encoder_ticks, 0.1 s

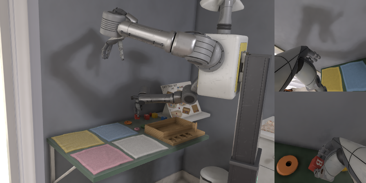R joints 29 21 -20 60 -6 -67 71, 719 -414 61, 0 0 -100, 66 -75 0, 31, tips 15 26 134, 26 73 135, 7 73 135, -11 45 61. L joints 98 38 -68 83 -112 85 -114, 675 -17 528, 0 0 -100, -100 0 0, 104, tips 9 10 133, 25 -112 135, 6 -113 135, -11 -113 131. Torso joints 888. Base. Camera -195 1266 669, 47 -86 -22, -87 -49 4
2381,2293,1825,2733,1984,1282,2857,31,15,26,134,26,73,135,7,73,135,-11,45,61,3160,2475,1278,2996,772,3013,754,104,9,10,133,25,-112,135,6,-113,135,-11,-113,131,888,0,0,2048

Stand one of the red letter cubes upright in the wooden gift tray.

2343,2325,1832,2877,2028,1221,2778,16,15,45,129,24,62,132,6,63,132,-11,45,61,3160,2475,1278,2997,772,3013,754,104,9,10,133,25,-112,135,6,-113,135,-11,-113,131,888,0,0,2048
